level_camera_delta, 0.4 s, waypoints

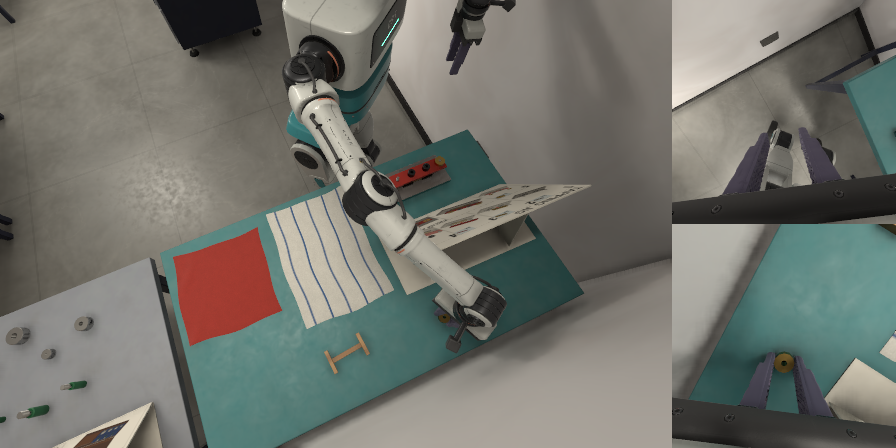R 269 892 69, 0 100 0, -73 0 69, 29. L 351 778 832, -1 100 0, 7 0 -100, 46. Base. Camera 1758, -2 94 35, 100 2 0

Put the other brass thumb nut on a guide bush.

R499477499500500500471
